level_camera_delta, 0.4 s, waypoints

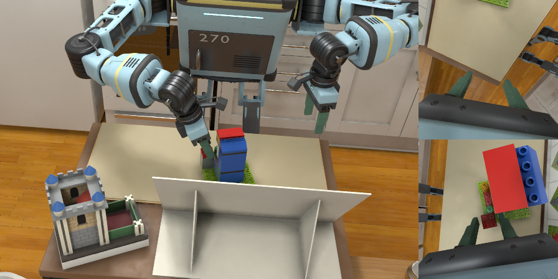R 42 878 984, 39 92 8, 22 -1 -98, 43. L 318 817 1042, 1 100 -1, -19 1 98, 70. Base. Camera 956, 3 65 76, 100 -5 0

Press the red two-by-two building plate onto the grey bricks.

R500492499501501500473 L500500500 B500500500
